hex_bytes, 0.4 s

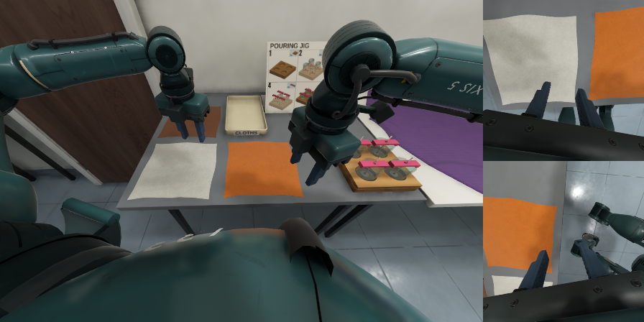R 133 270 215, 3 100 3, 33 2 -94, 51. L -137 295 356, 0 100 4, 97 1 -26, 42. Base. Head 17 49. Camera 451, 0 75 66, 100 0 0

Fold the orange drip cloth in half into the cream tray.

7A874E8C288C8B74C58989A79BC8948218EE74D9E5800800800800800
